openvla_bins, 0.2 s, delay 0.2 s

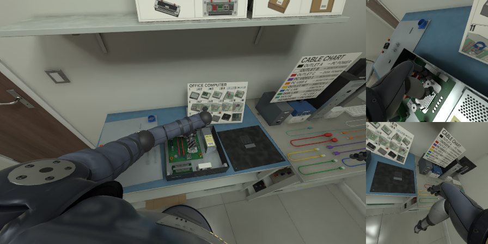R 513 148 338, 0 65 76, 37 -71 60, 96, tips 15 -12 123, 21 106 124, 4 106 125, -13 107 122, -28 104 102. L 50 93 790, 18 68 71, 94 10 -33, 16, tips 15 -30 125, 23 -61 125, 7 -62 126, -10 -40 66, -22 -39 59. Base. Camera 728, 0 -65 -76

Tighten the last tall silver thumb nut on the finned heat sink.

128 128 128 128 128 128 255 128 128 128 128 128 128 128 128 128 128 128 128 128 128 128 128 129 128 133 181 199 1 129 120 125 127 132 127 128 133 126 128 128 127 128 129 127 128 128 128
